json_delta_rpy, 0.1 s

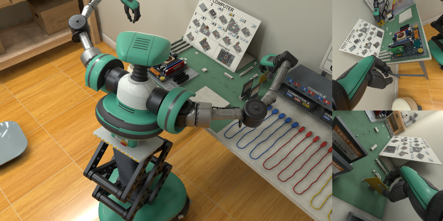R 658 -386 931, 40 -6 -91, 23 97 4, 15, tips 15 32 124, 24 62 125, 6 62 125, -10 40 66, -21 40 59. L 544 403 1023, 0 1 -100, -26 97 1, 6, tips 15 -37 125, 23 -57 126, 6 -57 125, -10 -40 66, -21 -39 60. Base. Camera -629 -651 1964, 55 39 -74, 57 -82 -1

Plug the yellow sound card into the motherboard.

{"right": {"position": {"x": -0.2, "y": 0.1, "z": -1.3}}}
